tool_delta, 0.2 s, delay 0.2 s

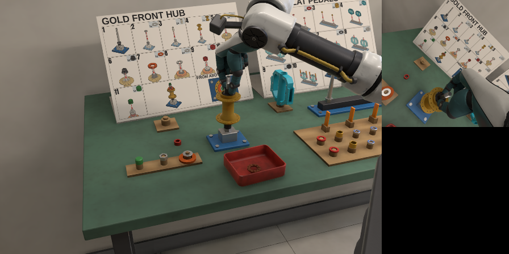R 75 317 732, -1 100 -1, -47 0 88, 4, tips 16 34 124, 16 61 125, 7 45 63, -10 43 56, -22 42 51. Base. Camera 458, -2 50 87, 100 4 0

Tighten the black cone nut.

R501500501499499600496t500515495i503486495m500500500r500500500l500500500 B500500500
